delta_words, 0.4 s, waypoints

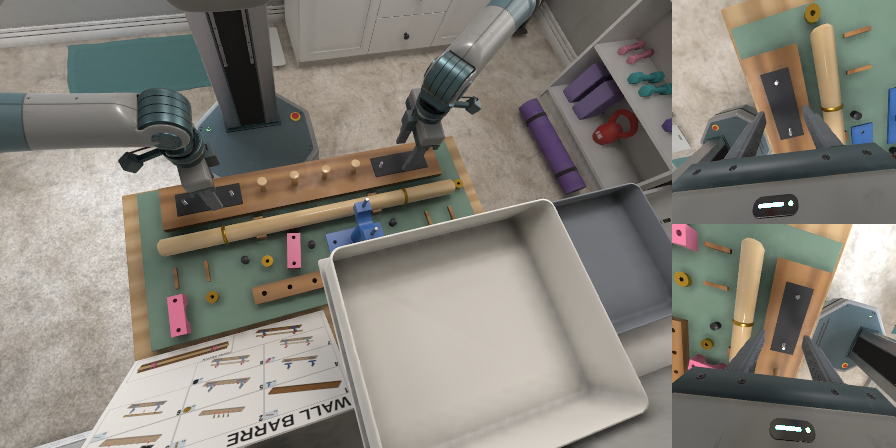R -211 674 286, -1 100 0, -36 0 93, 69. L 259 684 421, 2 100 0, 15 0 -99, 69. Base. Camera 772, 11 95 30, 99 -11 0

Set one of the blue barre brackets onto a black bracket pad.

R right 118 up 71 near 11 ccw 29 L left 6 up 20 near 3 tipnear 1 cw 29 tipright 5 B500500500
